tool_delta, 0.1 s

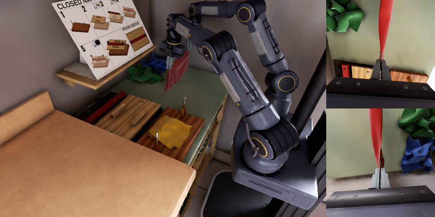R 162 497 1227, -8 99 11, -89 -12 44, 2. L 38 497 987, -10 99 5, 89 12 -45, 2. Base. Camera 680, 1 61 79, 100 -1 0

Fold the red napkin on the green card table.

R501499518500500500499 L500500519500500500499 B500500500
